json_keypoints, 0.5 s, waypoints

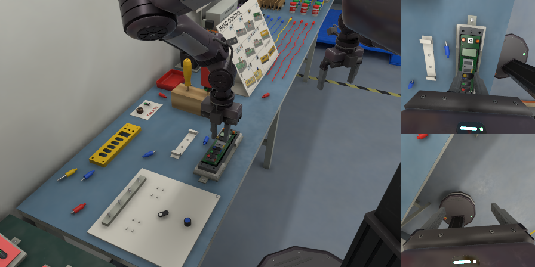R 403 -187 935, 0 0 -100, 0 -100 0, 110. L 354 246 861, 0 1 -100, -70 -71 0, 28. Base. Camera -353 550 1493, 74 -25 -63, -33 -94 -1
{"right": {"points": [403.4, -186.6, 1054.6, 403.1, -121.6, 934.6, 403.1, -251.6, 934.6]}, "left": {"points": [354.0, 245.6, 980.9, 336.9, 229.3, 860.9, 370.3, 263.2, 860.9]}, "base": [0.0, 0.0, 0.000]}

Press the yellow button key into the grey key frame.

{"right": {"points": [403.0, -186.0, 1054.9, 402.8, -121.0, 934.9, 402.8, -251.0, 934.9]}, "left": {"points": [353.5, 245.9, 967.5, 346.6, 239.0, 847.4, 361.0, 253.7, 847.5]}, "base": [0.1, -0.5, 0.000]}
